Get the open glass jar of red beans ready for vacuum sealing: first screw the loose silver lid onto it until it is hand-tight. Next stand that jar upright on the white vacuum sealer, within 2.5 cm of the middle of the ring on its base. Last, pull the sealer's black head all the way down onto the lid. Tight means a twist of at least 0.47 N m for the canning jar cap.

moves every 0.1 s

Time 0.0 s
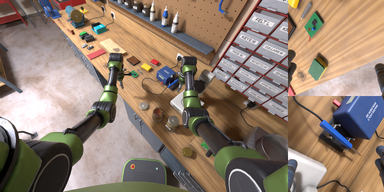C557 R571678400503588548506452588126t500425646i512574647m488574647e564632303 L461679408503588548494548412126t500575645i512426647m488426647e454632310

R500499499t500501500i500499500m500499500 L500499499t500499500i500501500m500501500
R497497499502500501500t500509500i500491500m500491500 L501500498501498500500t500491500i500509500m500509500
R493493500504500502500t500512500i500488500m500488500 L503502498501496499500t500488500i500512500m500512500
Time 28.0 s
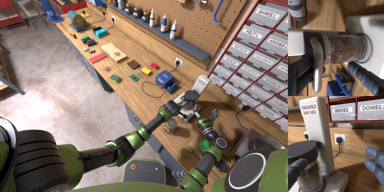C557 R605675339534514593594500466096t500443645i512556647m488556647e541654222 L575688355567542561469591472040t500530645i512473646m488473646e476650270

L499489498t500503500i500494500m500494500
L497488496i500499501m500499501
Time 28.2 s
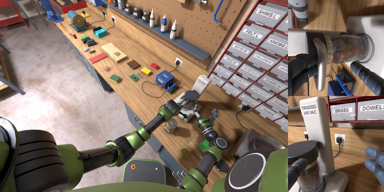C557 R605675339534514593594500466096t500443645i512556647m488556647e541654222 L575686355567542561469591472049t500533645i512466646m488466645e476650270

L493488493
L487486489
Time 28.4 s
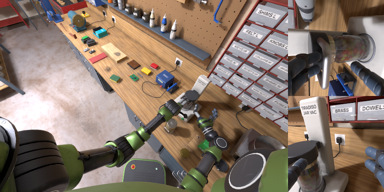C557 R605675339534514593594500466096t500443645i512556647m488556647e541654222 L574685354567542561469591472049t500533645i512467646m488467646e476651270

L480484483
L474480477
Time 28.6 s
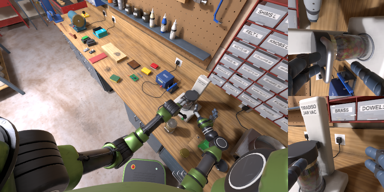C557 R605675339534514593594500466096t500443645i512556647m488556647e541654222 L571682352567542561469591472048t500533645i512468647m488468646e473652268

L468478471
L464476467
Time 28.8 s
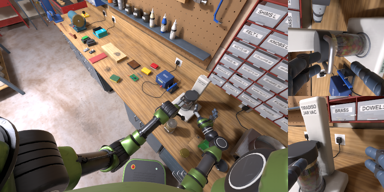C557 R605675339534514593594500466096t500443645i512556647m488556647e541654222 L567679348567542561469591472048t500533645i512468647m488468646e469654264

L466478469
L472483475
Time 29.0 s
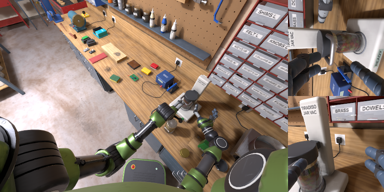C557 R605675339534514593594500466096t500443645i512556647m488556647e541654223 L561675342567542561469591472048t500533645i512468647m488468646e464655260

L481488484
hold
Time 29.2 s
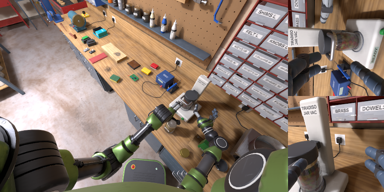C557 R605675340534514593594500466096t500443645i512556647m488556647e541654223 L558673339567542561469591472048t500533645i512468647m488468646e461656258

hold
hold
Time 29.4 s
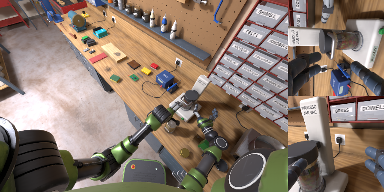C557 R605675340534514593594500466096t500443645i512556647m488556647e541654223 L557672339567542561469591472048t500533645i512468647m488468646e460656257

hold
hold
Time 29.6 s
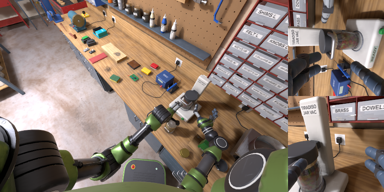C557 R605675340534514593594500466096t500443645i512556647m488556647e541654222 L557672339567542561469591472048t500533645i512468647m488468646e460656257

R499499498 L499499498
hold
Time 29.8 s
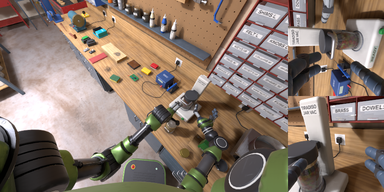C557 R605675340534514593594500466096t500443645i512556647m488556647e541654223 L557672339567542561469591472048t500533645i512468647m488468646e460656257

hold
hold
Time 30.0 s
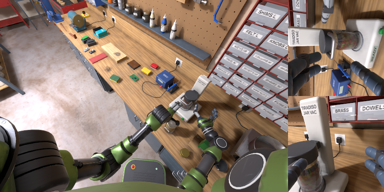C557 R605675339534514593594500466096t500443645i512556647m488556647e541654223 L557672339567542561469591472048t500533645i512468647m488468646e460656257

hold
hold
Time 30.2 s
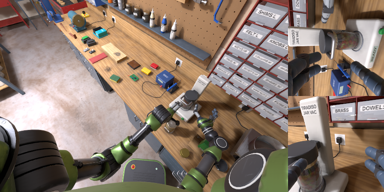C557 R605675339534514593594500466096t500443645i512556647m488556647e541654223 L557672338567542561469591472048t500533645i512468647m488468646e460656257

done
